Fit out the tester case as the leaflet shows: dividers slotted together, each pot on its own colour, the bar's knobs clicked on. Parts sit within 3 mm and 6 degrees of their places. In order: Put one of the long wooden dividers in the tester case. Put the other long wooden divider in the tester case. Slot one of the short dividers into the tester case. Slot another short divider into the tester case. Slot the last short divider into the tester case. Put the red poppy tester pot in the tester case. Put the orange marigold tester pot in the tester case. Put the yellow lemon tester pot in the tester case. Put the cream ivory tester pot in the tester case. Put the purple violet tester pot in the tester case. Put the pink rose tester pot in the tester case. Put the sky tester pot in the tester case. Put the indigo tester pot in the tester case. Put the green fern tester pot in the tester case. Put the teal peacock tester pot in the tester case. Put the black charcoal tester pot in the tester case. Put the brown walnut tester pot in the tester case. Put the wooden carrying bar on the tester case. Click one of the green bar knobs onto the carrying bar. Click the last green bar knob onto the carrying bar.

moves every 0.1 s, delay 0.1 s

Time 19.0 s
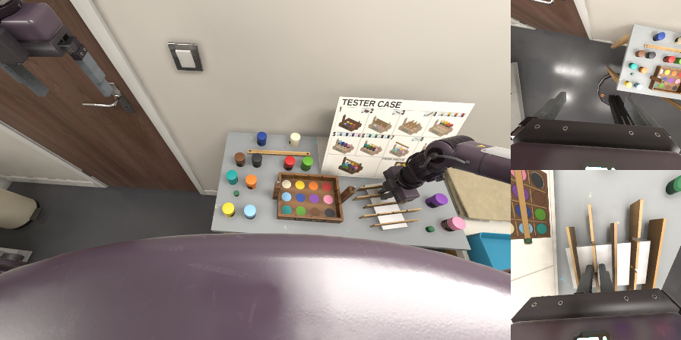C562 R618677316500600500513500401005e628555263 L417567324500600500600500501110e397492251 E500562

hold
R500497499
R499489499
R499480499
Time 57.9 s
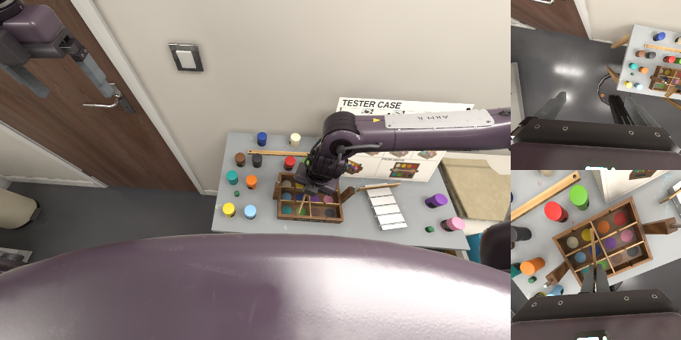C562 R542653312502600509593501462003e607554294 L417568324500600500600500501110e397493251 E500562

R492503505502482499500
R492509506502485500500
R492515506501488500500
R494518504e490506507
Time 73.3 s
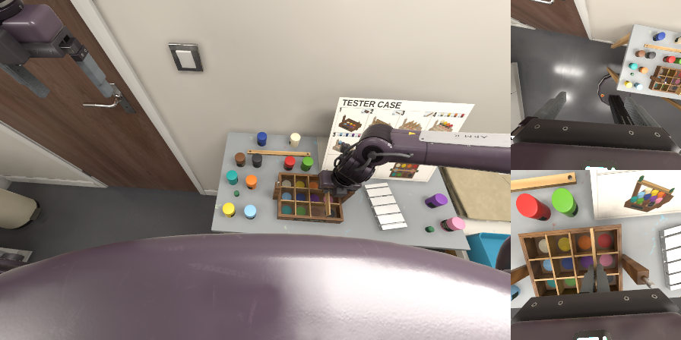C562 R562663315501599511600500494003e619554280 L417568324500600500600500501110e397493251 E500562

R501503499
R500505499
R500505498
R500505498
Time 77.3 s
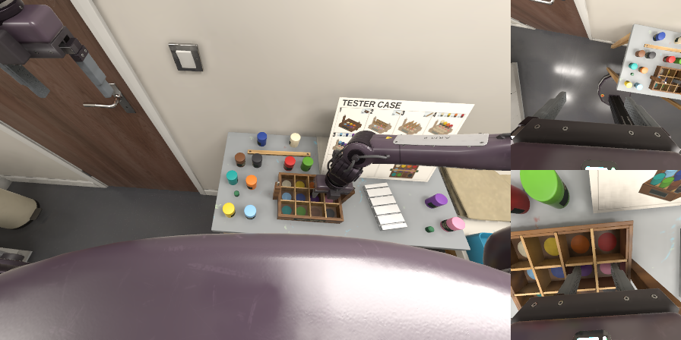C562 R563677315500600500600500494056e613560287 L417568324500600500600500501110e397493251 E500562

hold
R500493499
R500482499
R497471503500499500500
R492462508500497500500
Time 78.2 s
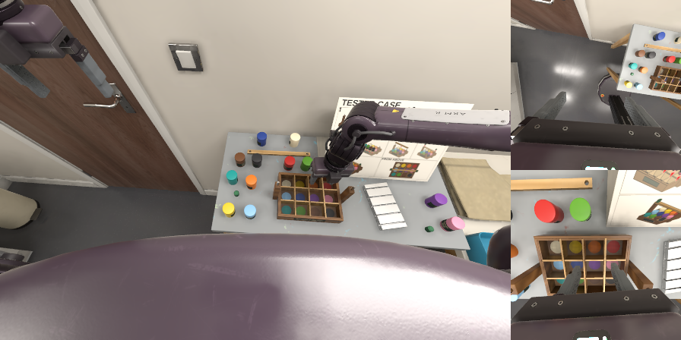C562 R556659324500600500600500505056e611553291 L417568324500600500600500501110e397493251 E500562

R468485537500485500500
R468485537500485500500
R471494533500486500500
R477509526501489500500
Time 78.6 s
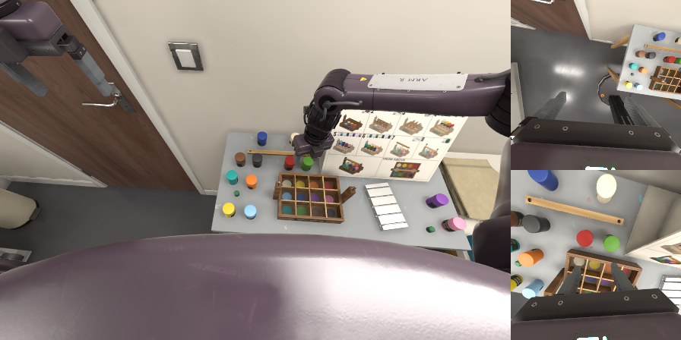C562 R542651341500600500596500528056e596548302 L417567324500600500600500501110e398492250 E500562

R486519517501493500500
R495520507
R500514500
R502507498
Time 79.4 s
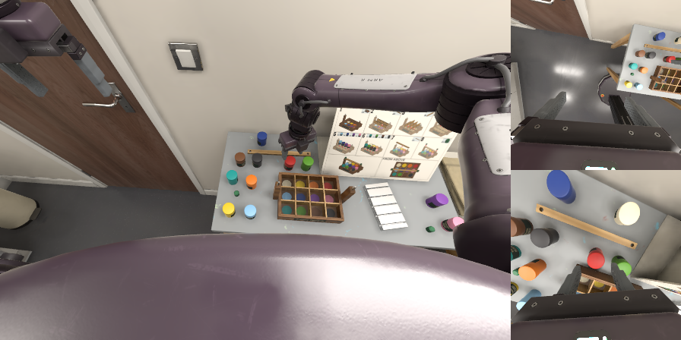C562 R534660349500600500592500539056e584553308 L417567324500600500600500501110e397492250 E500562

hold
hold
hold
R502499498
hold
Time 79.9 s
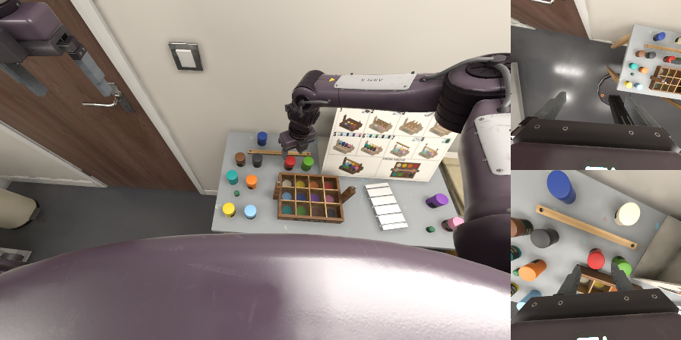C562 R534660349500600500592500539056e584553308 L417567324500600500600500501110e398492250 E500562

hold
hold
R501508498
R501517498
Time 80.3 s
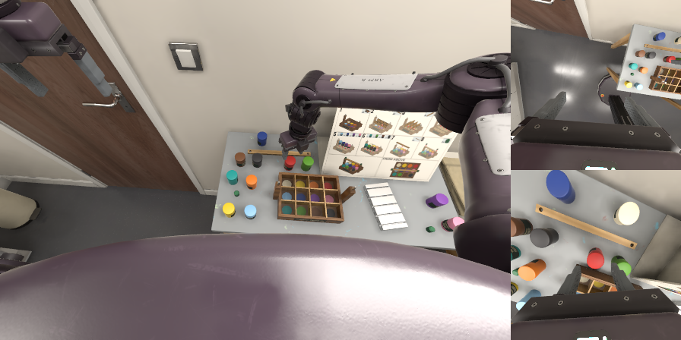C562 R535660349500600500592500539056e584553307 L417567324500600500600500501110e398492250 E500562

R501522499
R500523499
R500520498
R501514498
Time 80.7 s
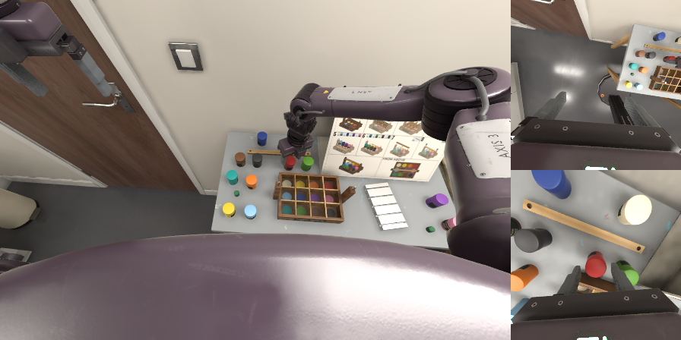C562 R534670349500600500592500539056e582559308 L417567324500600500600500501110e398492250 E500562

R501507499
hold
hold
hold
R501499499500499500460
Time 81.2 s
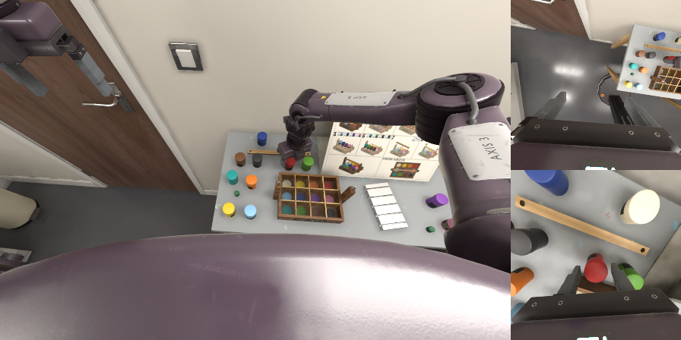C562 R535673349500600500592500539056e581561308 L417567324500600500600500501110e398492250 E500562

R501499499500499500460
R500499499500500500460
hold
R501499499500500501460
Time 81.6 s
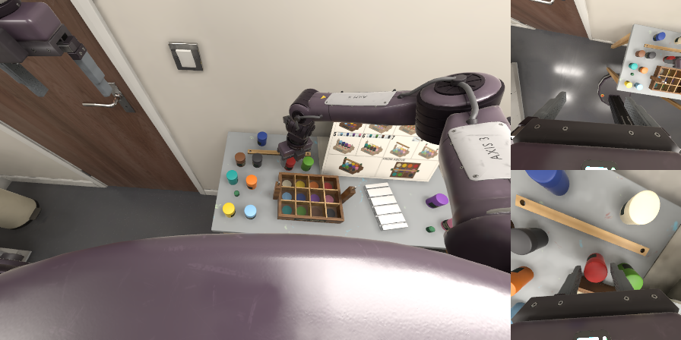C562 R535673349500600500592500540046e580561308 L417567324500600500600500501110e398492250 E500562

R501499499500500501490
R501493498500500500490
R501483498500500500490
R505470497
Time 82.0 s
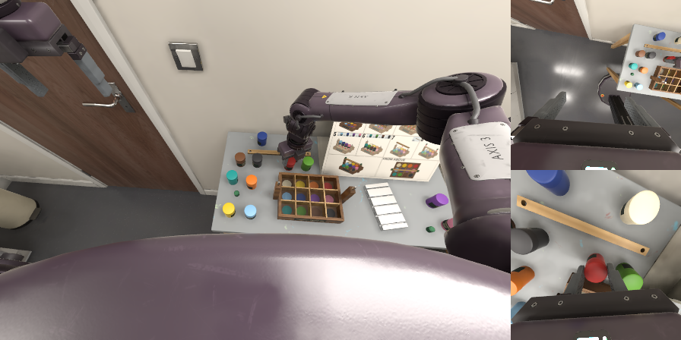C562 R534672349500600500592500540041e581560308 L417567324500600500600500501110e397492250 E500562

R511460492e517474496
R520459486500497500500
R530466480500492500500
R538476475499489500500
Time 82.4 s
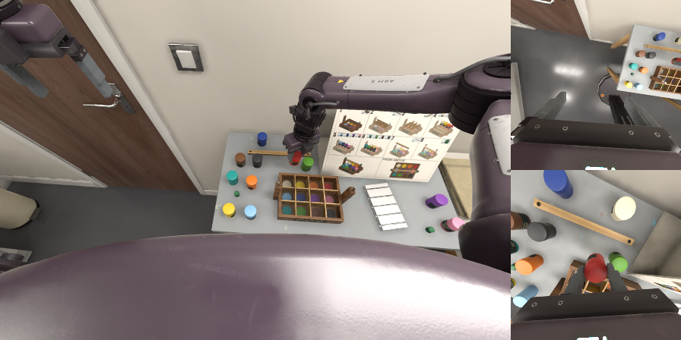C562 R539657346500600501591500541041e590551305 L417568324500600500600500501110e397493250 E500562

R542484473499488500500
R543490472500488500500
R543492472500489500500
R538501475499490500500
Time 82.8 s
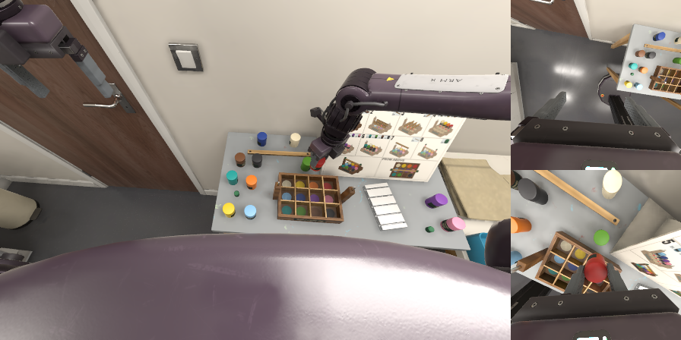C562 R557649335499600501582500557041e608544293 L417568324500600500600500501110e397493250 E500562

R530517480499492500500
R518525486500495500500
R507522494e502515499
R501514499
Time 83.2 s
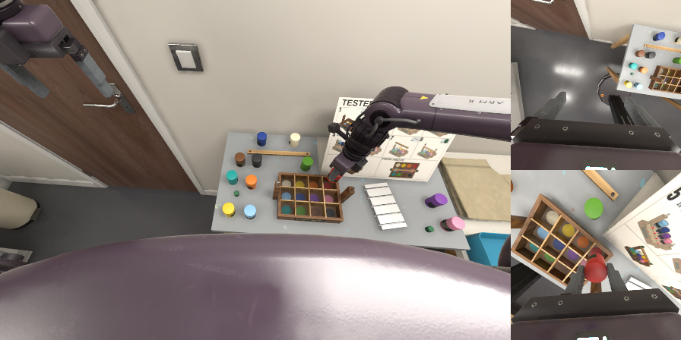C562 R570655327499600500575501566041e616546284 L417568324500600500600500501110e397493251 E500562

R500506500
R499501499
hold
hold
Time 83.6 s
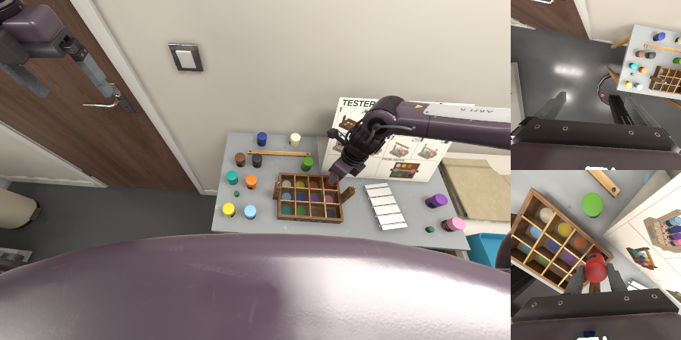C562 R570659326499600500575501567041e617549284 L417568324500600500600500501110e397493250 E500562

hold
hold
hold
hold
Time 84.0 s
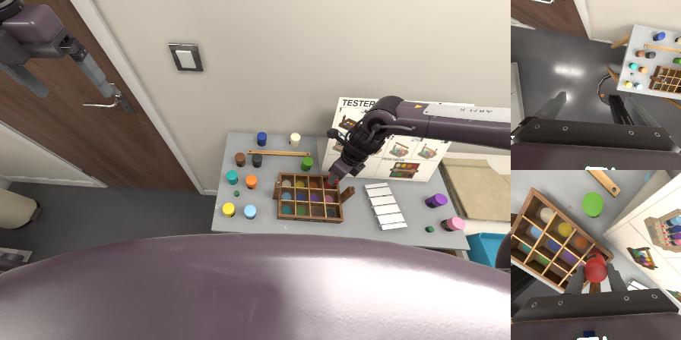C562 R570659326499600500575501567041e617549284 L417568324500600500600500501110e397493250 E500562

R499499499
hold
hold
hold
R500509498500500499500
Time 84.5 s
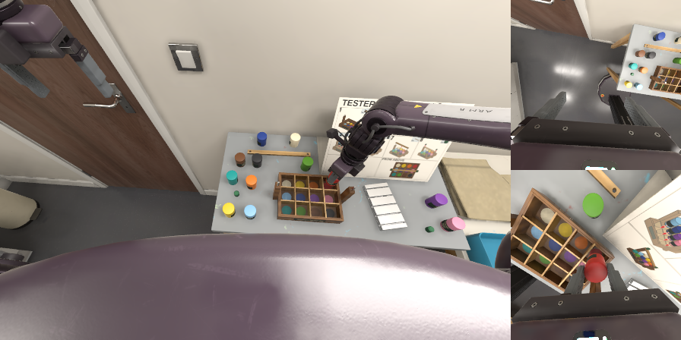C562 R570659326499600500575501567041e616549284 L417568324500600500600500501110e397493250 E500562

R500518497
R500523498
R500522499
R500518499
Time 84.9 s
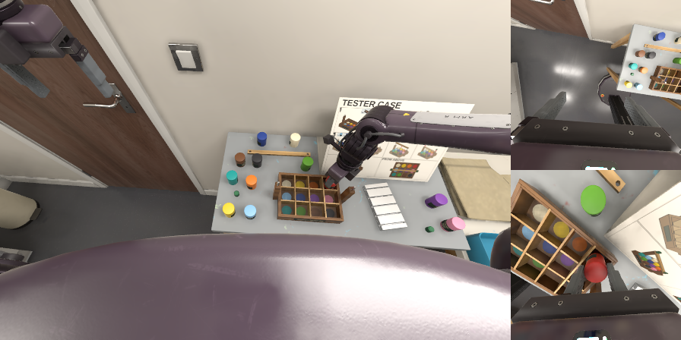C562 R570668326500600500575500567041e615553286 L417568324500600500600500501110e397493250 E500562

R500511499
R500505498
R500501499
hold
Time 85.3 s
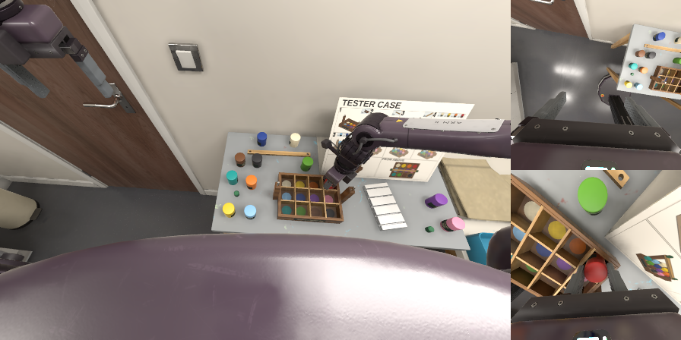C562 R570672326500600500575500567041e613555288 L417568324500600500600500501110e397493251 E500562

hold
R500499500
hold
hold
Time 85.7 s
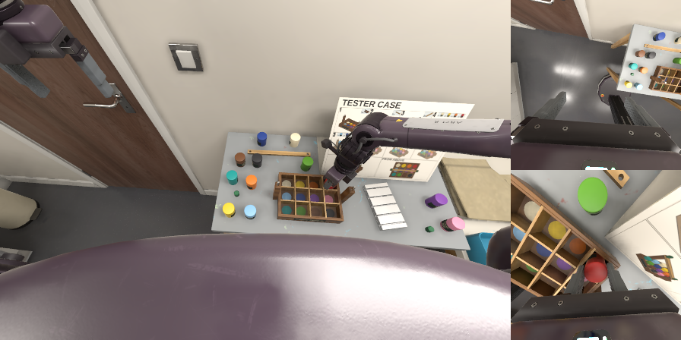C562 R570672326500600500575500567041e613555288 L417568324500600500600500501110e397493251 E500562

hold
R500500499501500500516
hold
R500500499500500500500
hold
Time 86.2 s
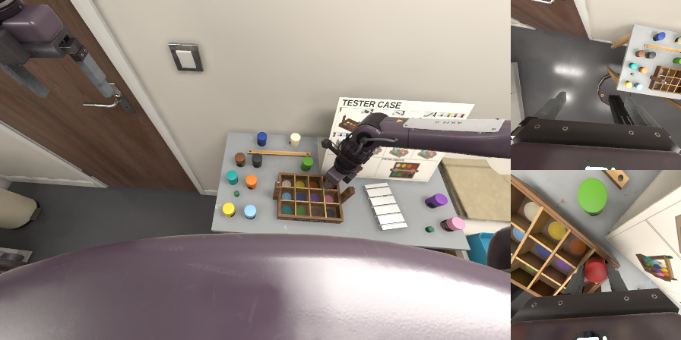C562 R570672326500600500575500567041e613555287 L417568324500600500600500501110e397493251 E500562

hold
hold
R500498499
R500490498
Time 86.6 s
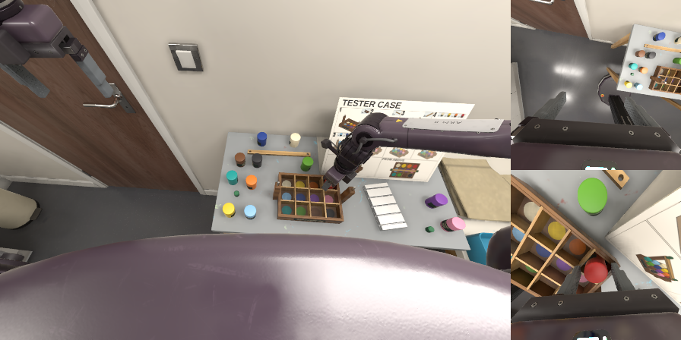C562 R570672326500600500575500567057e613555287 L417568324500600500600500501110e397493250 E500562

R500480498
R493470499
R484463499
R471468500500501499500
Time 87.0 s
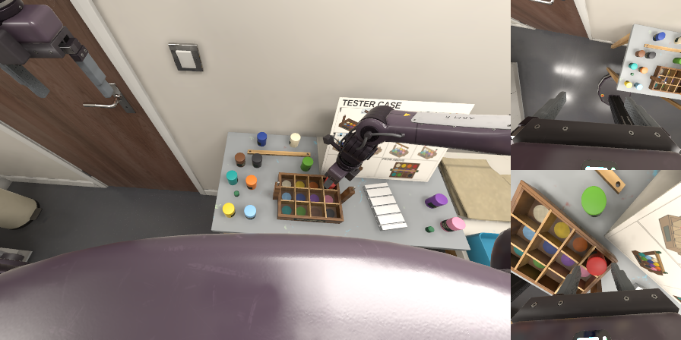C562 R569664326500600500575500567057e615552286 L417568324500600500600500501110e397493250 E500562

R459478501499502499500
R452486501e472497529
R450489501500501500500e469497528
R450489501e467499527
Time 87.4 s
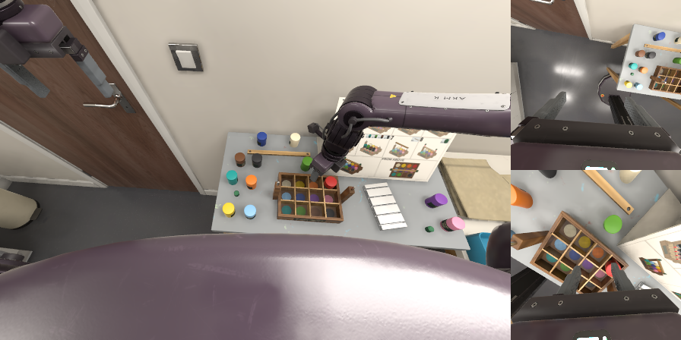C562 R552653327501600500576500565057e608549294 L417568324500600500600500501110e397493251 E500562

R451489500500501501500e465500526
R451490500
R451490501500501500500
R451490501500502500500
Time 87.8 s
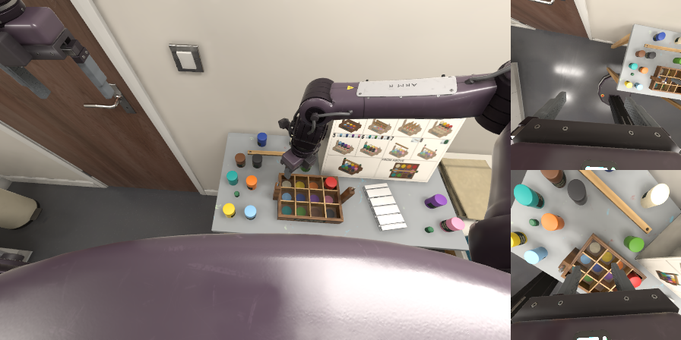C562 R530649327500600500577500564057e593549304 L417568324500600500600500501110e397493250 E500562

R451490501
R452497501500501500500
R454507500500501500500
R466522500
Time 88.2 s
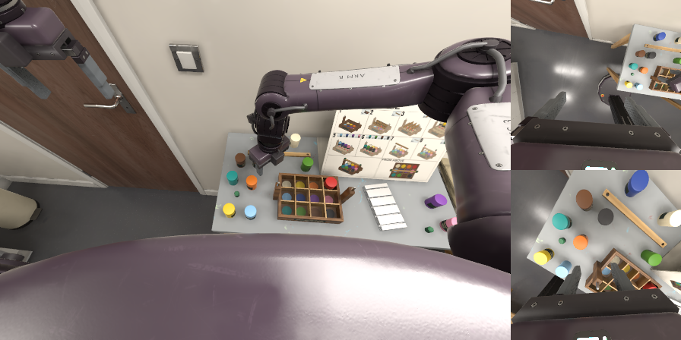C562 R508646328501600500578500562057e574550311 L417569324500600500600500501110e397493250 E500562

R480533500501501501500
R492532499
R500522499
R502512499
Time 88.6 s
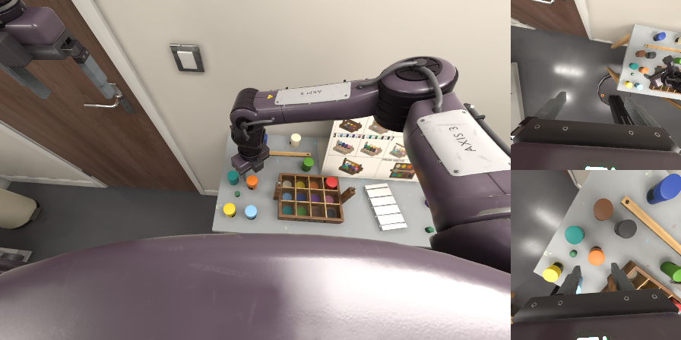C562 R497658328501600500579500561057e562558312 L418569324500600500600500501110e398493250 E500562

R501505500
hold
hold
hold
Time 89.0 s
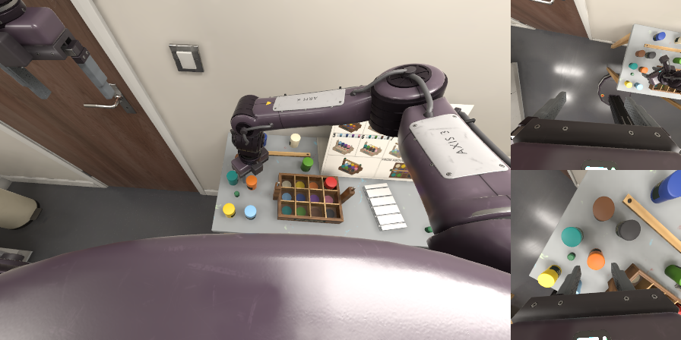C562 R497662328500600500579500561057e561560312 L417569324500600500600500501110e397493250 E500562

hold
hold
hold
R502500498
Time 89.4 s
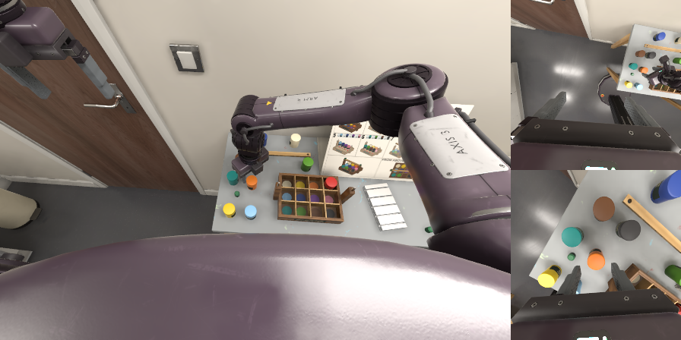C562 R497662328500600500579500561057e561560312 L418568324500600500600500501110e397493250 E500562

R502499498
R502499498
hold
hold
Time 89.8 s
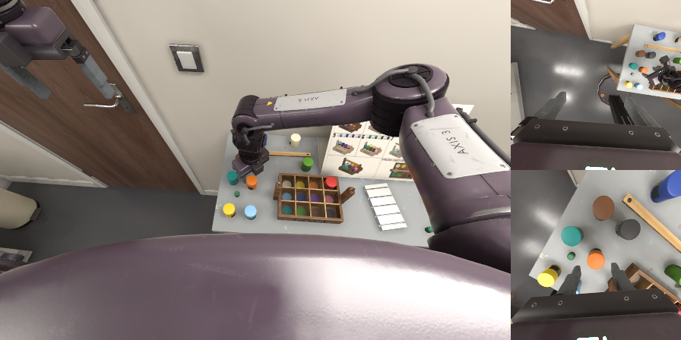C562 R497662328500600500579500561057e562560312 L418569324500600500600500501110e397493250 E500562

R501508499
R501516499500499500500
R501520499
R501521499
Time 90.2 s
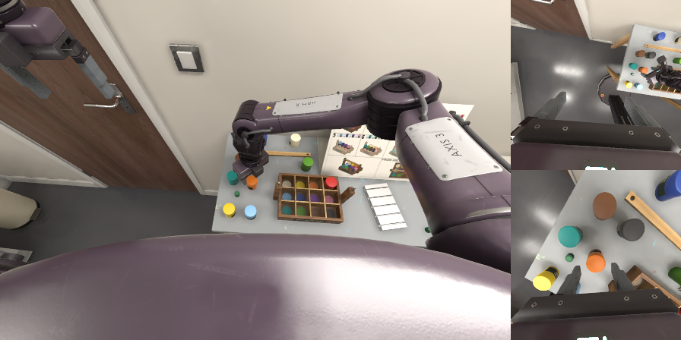C562 R497667328500600500579500562057e561562311 L418568324500600500600500501110e397493250 E500562

R501518499
R501514499
R501507499
hold
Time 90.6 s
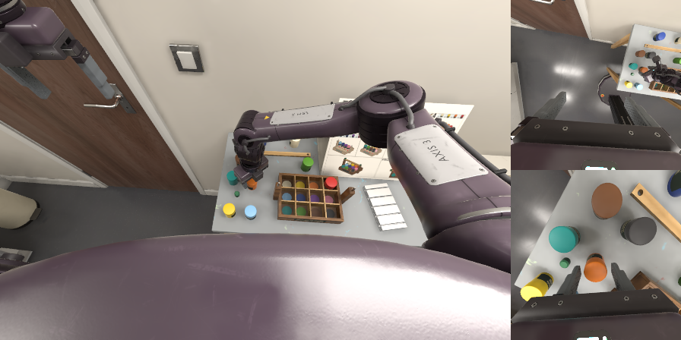C562 R497674328500600500578500562057e559567310 L418569324500600500600500501110e397493250 E500562

hold
R501499499500500500460
R501499499500500500460
R501499499500500500460
hold
R501499499500500500460
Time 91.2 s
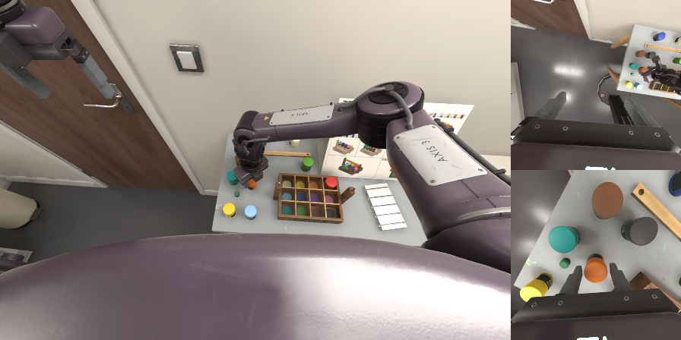C562 R497674328500600500578500562044e558567310 L418569324500600500600500501110e397493250 E500562

R501500499500500500460
R501498499
R502487499e501490503
R504474499
R511462498
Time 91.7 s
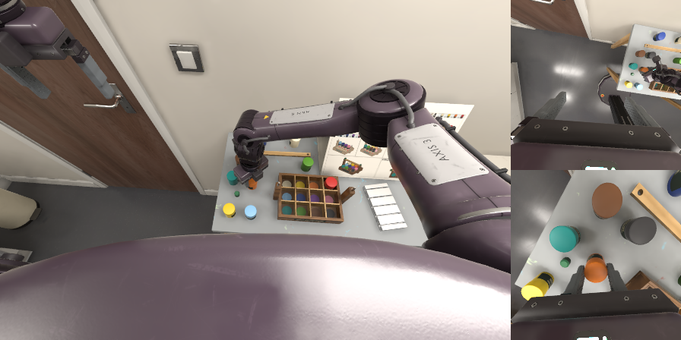C562 R497672328500600500578500562040e559565311 L418568324500600500600500501110e398493250 E500562

R521456498
R536463498500499500500
R547475497
R552485497499499500500
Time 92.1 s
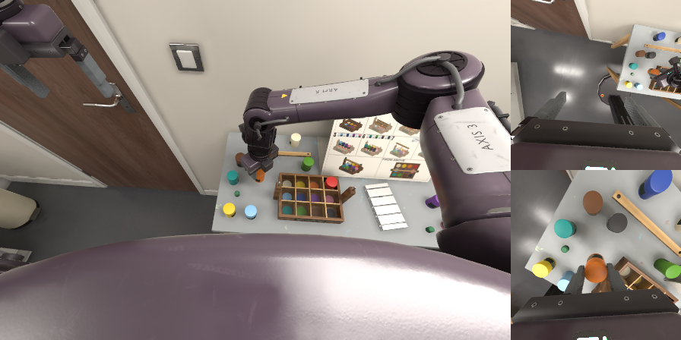C562 R507655328500600500578499563040e572554311 L418568324500600500600500501110e398493250 E500562

R554491497499498500500
R555493497500498500500
R555493497
R554493497500499500500e539488475
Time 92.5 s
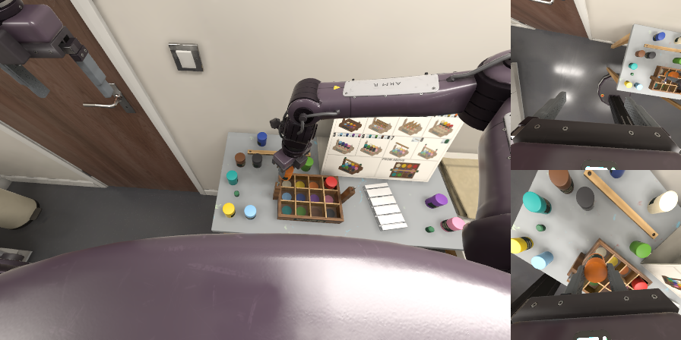C562 R530650327500600500577500564040e592549304 L417568324500600500600500501110e397493250 E500562

R553496497500498500500e534492474
R546509498e526503478
R535523498e516509486
R519525499
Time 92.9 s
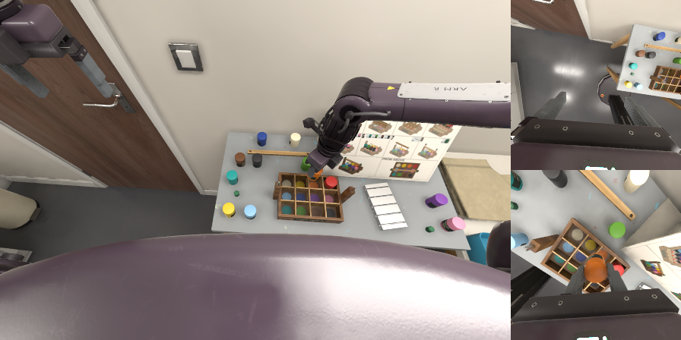C562 R552650327500600500575500566040e609546293 L417567324500600500600500501110e397493250 E500562

R505520500
R499511499
R499504499
hold
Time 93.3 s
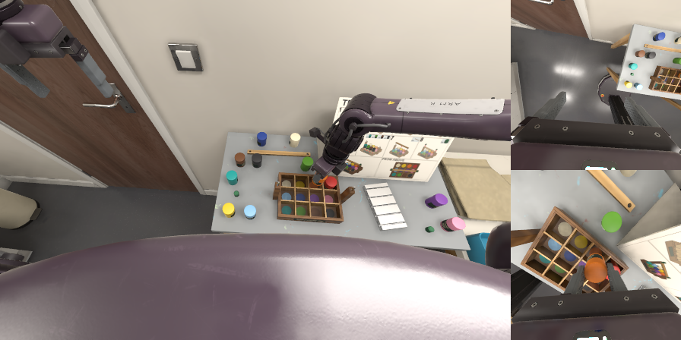C562 R557659327500600500575500566040e609550291 L417568324500600500600500501110e397493250 E500562

hold
hold
R501499499
R500501499
